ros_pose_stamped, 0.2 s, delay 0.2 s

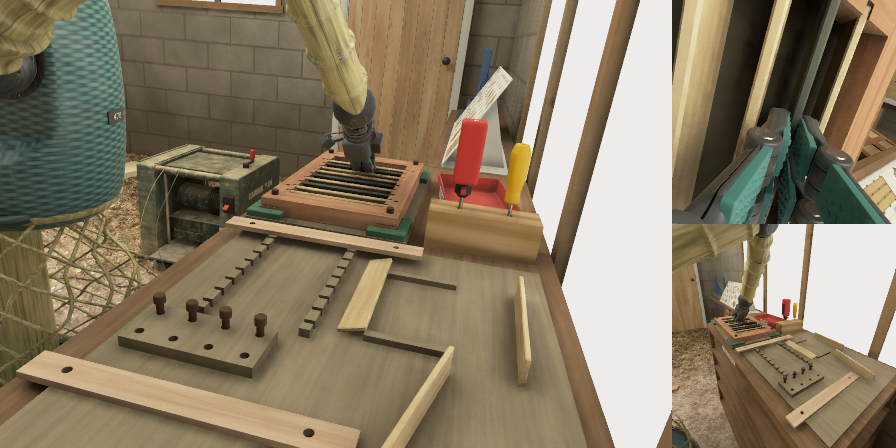R 717 157 51, 15 69 -71, 15 69 71, 5. Base. Camera 693 -976 344, -3 93 -36, 100 6 7
pose: {position: {x: 0.7172, y: 0.1570, z: 0.0506}, orientation: {x: 0.099, y: 0.919, z: 0.380, w: 0.040}}
gripper: {position: 0.0052}
base: {forward: 0.0000, left: 0.0000, turn_left: 0.000}

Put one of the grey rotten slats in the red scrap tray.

pose: {position: {x: 0.7111, y: 0.1227, z: 0.0964}, orientation: {x: 0.077, y: 0.923, z: 0.372, w: 0.059}}
gripper: {position: 0.0000}
base: {forward: -0.0002, left: 0.0000, turn_left: 0.000}
